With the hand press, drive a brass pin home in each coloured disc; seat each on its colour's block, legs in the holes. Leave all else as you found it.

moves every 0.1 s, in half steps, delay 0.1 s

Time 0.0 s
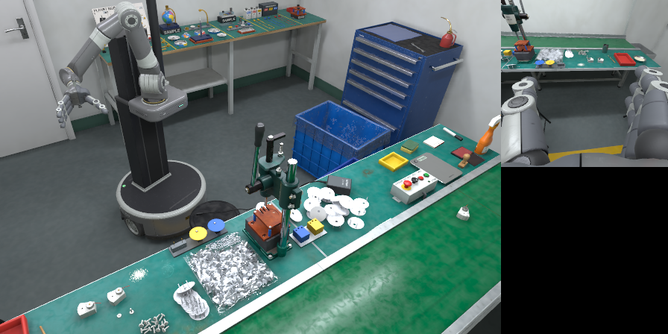C538 R323709605545524414411500454152t500408676i530590678m500590678r470590678e363629694

hold
Ri500503499r500503499
Ri500513494r500513494
Ri500520490r500520490
Ri500527483r500527483
Ri500521485r500521485
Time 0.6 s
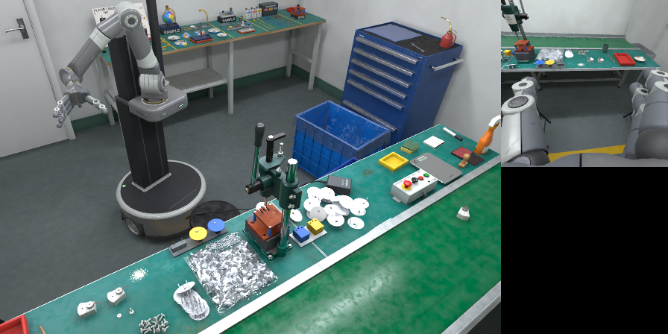C538 R323709605544524414411500454152t500407676i530611668m500590678r470611668e363629694

Ri500513490r500513490
Ri500507494r500507494
hold
Rt500501500m500499500
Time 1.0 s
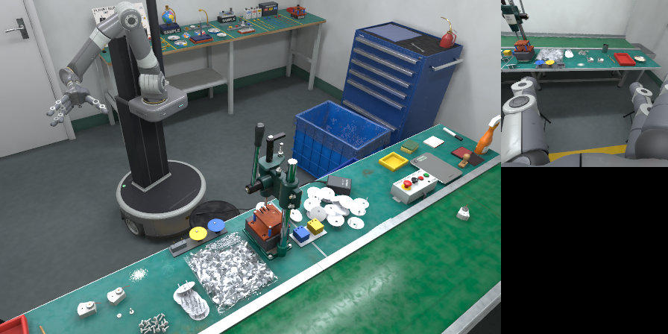C538 R323709605544524414411500454152t500407676i530624657m500590678r470624657e363629694

R500488500t500509500m500491500
R500470500t500512500m500488500
R501470502t500511499m500489499
R501484502t500509499m500490499
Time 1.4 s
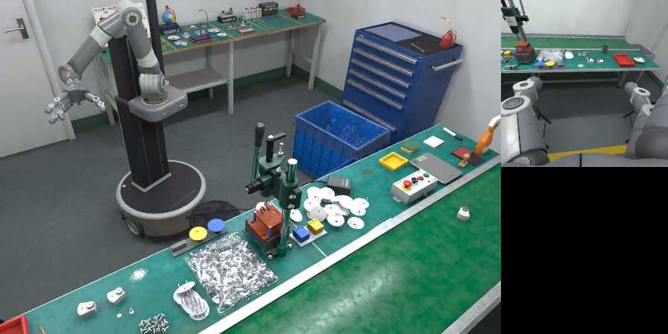C538 R323704605544524414411500454136t500419676i530625657m500578678r470625657e363628699

Rt500507500m500489500
R499500498t500507500m500488500
Rt500507500m500488500
Rt500507500m500488500
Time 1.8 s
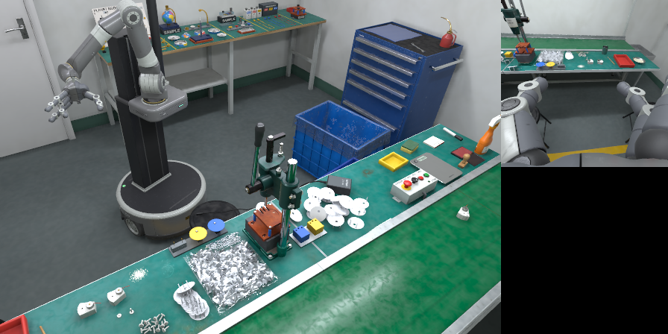C538 R323704605544524414411500454113t500427676i530625657m500563678r470625657e364628699

Rt500508500m500488500
Rt500508499m500488500
Rt500509499m500488500
R500498500t500509500m500488500
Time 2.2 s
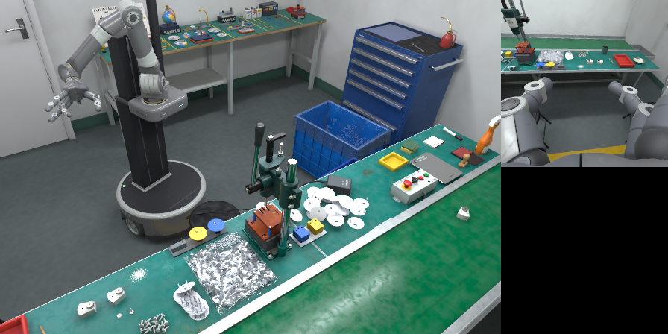C538 R323704605544524414411500454089t500436676i530625657m500549678r470625657e364628699

R500490500t500510500m500488500e500490500
R500480500t500510500m500488500e500480500
R500472500t500510500m500488500e500470500
R500464500t500511500m500488500e500464500
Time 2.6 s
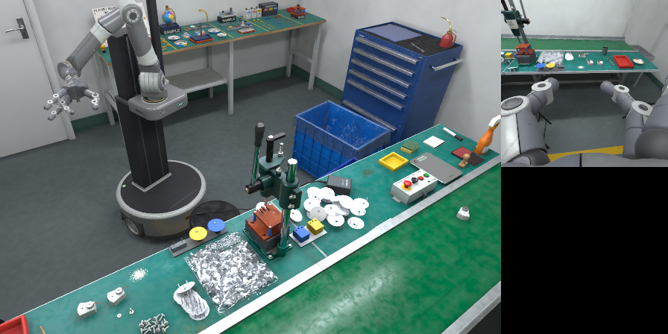C538 R323700605544524414411500454064t500447676i530625657m500534678r470625657e363624699

R500456500t500512500m500488500e501458504
R502448499t500512500m500488500e502456512
R501450502t500512500m500495500e503458510
R501460502t500512500m500495500e502460499
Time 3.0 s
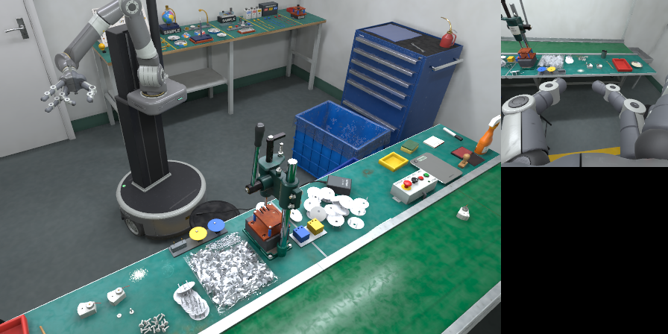C538 R323689605544524414411500454037t500460676i530625657m500521678r470625657e364615701

R500464500t500512500m500496500e499460496
R499462498t500512500m500497500e499460496
R500460500t500512500e500460500
R500458500t500503499i500499501m500494498r500499501e501460502
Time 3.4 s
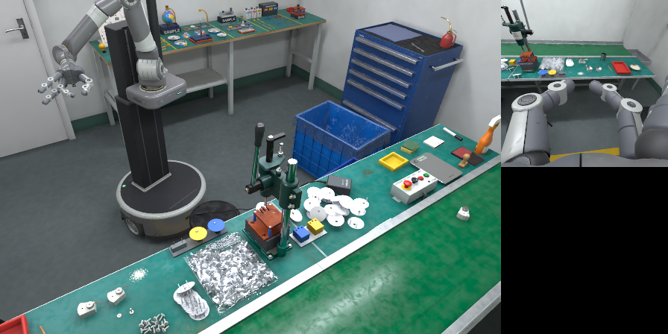C538 R323680605544524414411500454020t500474676i530625657m500518678r470625657e364606701

R500460500t500509496i500494505m500482493r500494505e500460500
R500464500t500517493i500493506m500471486r500493506e499460496
R500462500t500502501i500502499m500506502r500502499e499460498
R500458500t500495503m500513506e501460502
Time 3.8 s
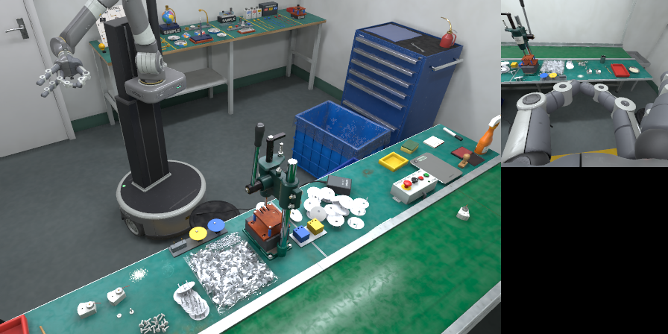C538 R323671605544524414411500454000t500483673i530620661m500503672r470620661e364597701

R500460500t500498503m500515506e502460499
R500460500m500507502e502460499
R500460500e500460500
R501460502e500460500
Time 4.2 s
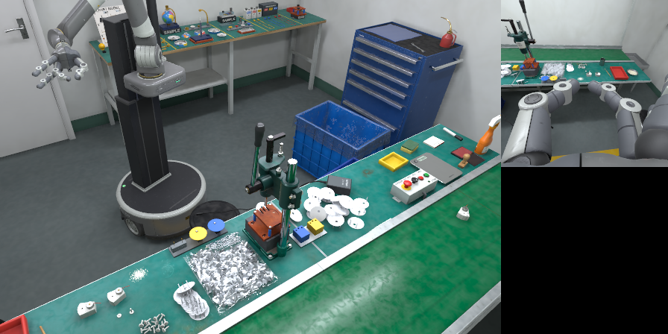C538 R323662605544525414411500454014t500480676i530624657m500517678r470624657e364588701

R501462502e499460498
R500462500e499460498
R499460498e499460498
R500458500e500460500
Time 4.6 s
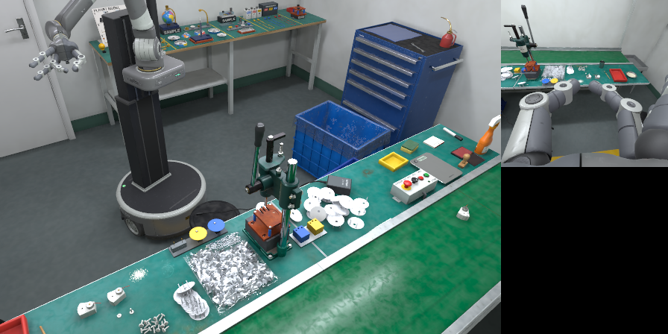C538 R323653605544524414411500454014t500480676i530624657m500517678r470624657e364579701

R500460500e500460500
R500466500e500462494
R500474500e498464486
R502484499e499476490
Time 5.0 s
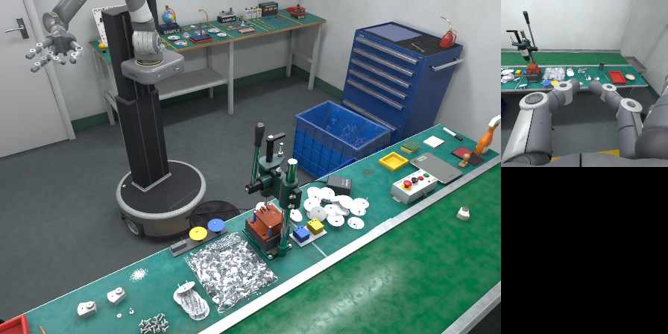C538 R323646605544525414411500454014t500480676i530624657m500517678r470624657e364570699

hold
hold
hold
hold
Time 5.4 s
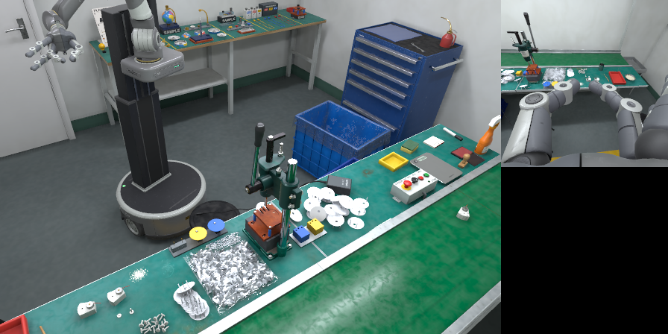C538 R323645605544524414411500454014t500480676i530624657m500517678r470624657e364569699

hold
R500498500 B500500501
B500500505
B500500510
B500500516
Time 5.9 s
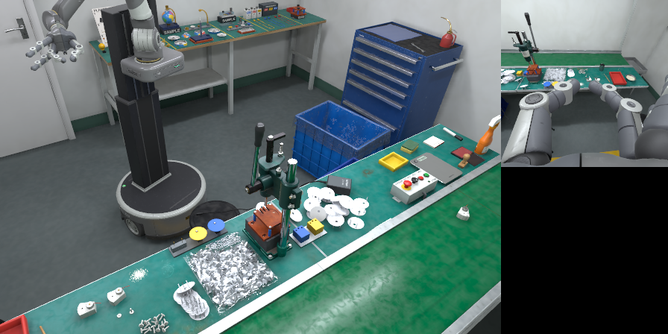C538 R325645604546524415412500453014t500480676i530624657m500517678r470624657e364569699

B500500521
B500500526
B500500531
B500500536
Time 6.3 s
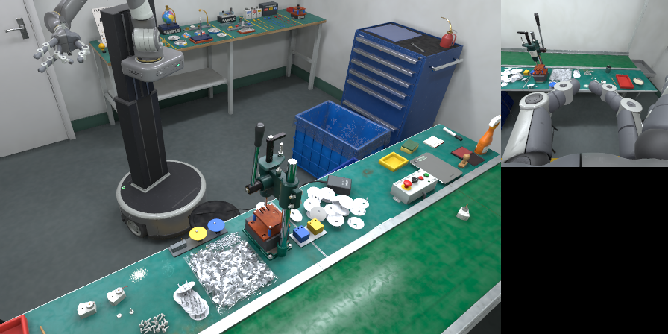C538 R335645602552524418416500446014t500480676i530624657m500517678r470624657e366569699

B500500541
B500500546
R502500499 B500500550
B500500553
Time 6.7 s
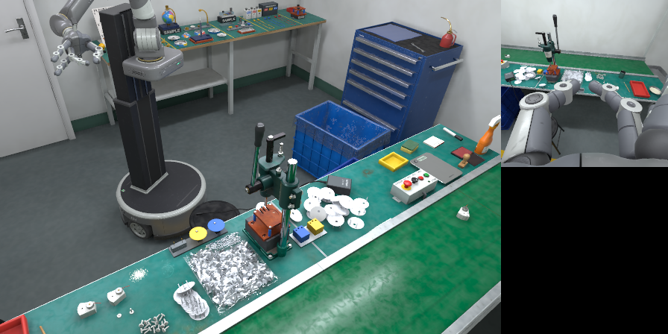C538 R353645599563524426424500435014t500480676i530624657m500517678r470624657e370569700

B500500557
B500500561
R501498502 B500500566
B500500569
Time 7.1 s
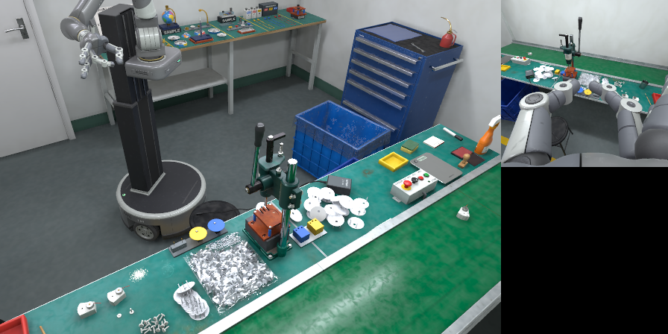C538 R377645600576524440438500422014t500480676i530624657m500517678r470624657e375569703

B500500571
B500500573
B500500576
B500500579
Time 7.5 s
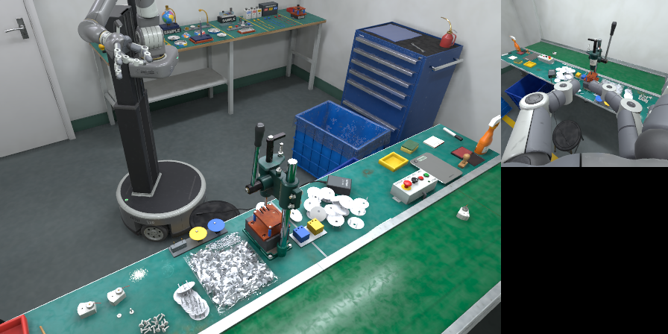C538 R406645607588524459457500410014t500480676i530624657m500517678r470624657e381569707

B500500580
R502500499 B500500581
B500500582
B500500584
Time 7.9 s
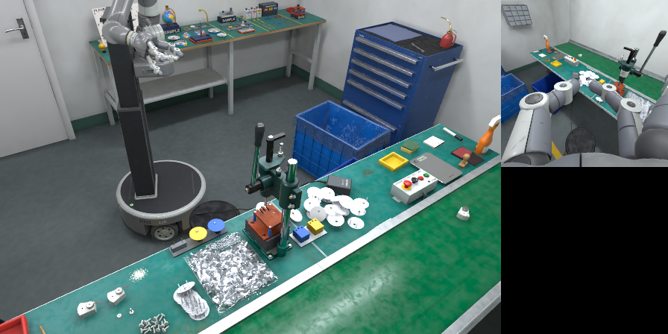C538 R436645622595524482481500402014t500480676i530624657m500517678r470624657e386569713

B500500584
B500500584
B500500584
B500500584
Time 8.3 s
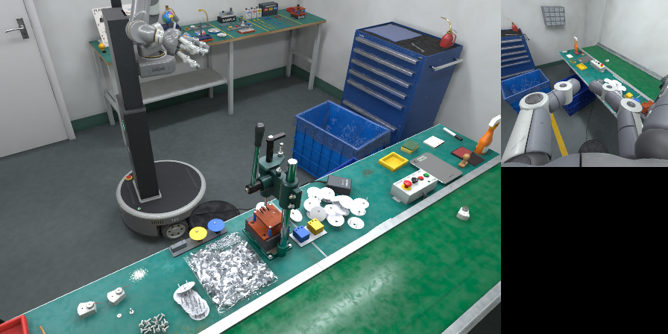C538 R461645645597524507508500400014t500480676i530624657m500517678r470624657e389569720

B500500582
B500500581
B500500580
B500500577
